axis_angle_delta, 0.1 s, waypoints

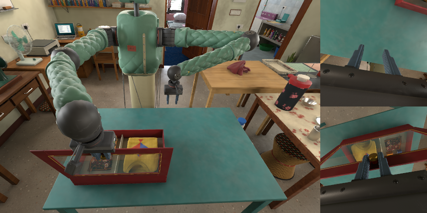R 1026 -59 366, -18 0 -98, 0 -100 0, 22. L 538 237 214, 0 0 -100, 0 -100 0, 45. Base. Camera 1319 103 813, -77 6 -63, 5 100 3

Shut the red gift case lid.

right position: -2.3 0.1 0.4; rotation: 0.99 0.16 0.01 0.5; gripper: 1.7
left position: 0.0 0.0 0.0; rotation: 0.21 -0.85 0.48 0.5
base: 0.0 0.0 0.0
